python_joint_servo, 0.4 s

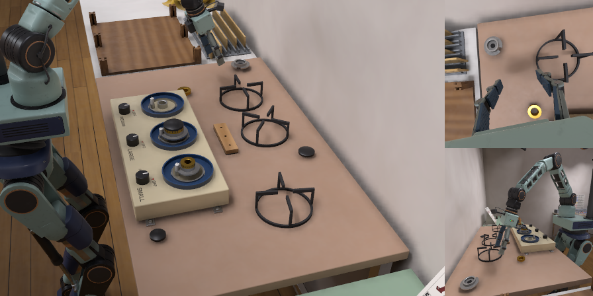R joints -31 45 -2 86 -11 31 28, 615 301 120, 34 6 -94, 19 -98 0, 88. Torso joints 398. Base. Camera 181 -1383 966, 22 78 -59, 96 -26 0
arm.servo_j([-0.547, 0.780, -0.032, 1.501, -0.188, 0.533, 0.483])
arm.gripper.move(0.088)
torso.move(0.398)
base.move(0.000, 0.000, 0.000)

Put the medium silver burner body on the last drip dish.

arm.servo_j([-0.607, 1.104, -0.081, 1.013, -0.204, 0.581, 0.545])
